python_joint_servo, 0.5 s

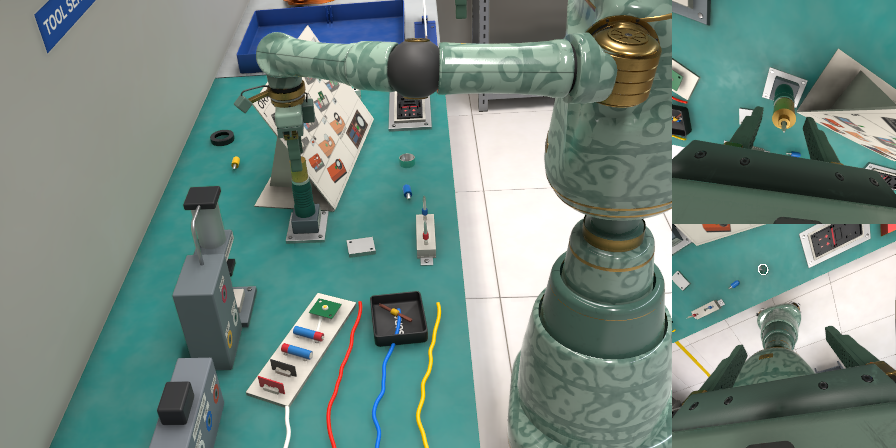R joints 119 35 -80 119 -104 124 -135, 328 -117 363, 0 0 -100, 0 -100 0, 110. L joints 102 18 -109 50 -104 98 -165, 617 197 175, 0 0 -100, 27 -96 0, 57. Torso joints 389. Base. Camera 157 1402 930, 25 -77 -58, -97 -24 -10
right.servo_j([2.085, 0.611, -1.403, 2.077, -1.810, 2.171, -2.357])
right.gripper.move(0.110)
left.servo_j([1.777, 0.318, -1.902, 0.872, -1.816, 1.715, -2.881])
left.gripper.move(0.057)
torso.move(0.389)
base.move(0.000, 0.000, 0.000)

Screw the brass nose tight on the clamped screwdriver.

right.servo_j([2.086, 0.611, -1.403, 2.076, -1.810, 2.172, -2.360])
left.servo_j([1.916, 0.426, -1.857, 1.094, -1.865, 1.854, -2.521])
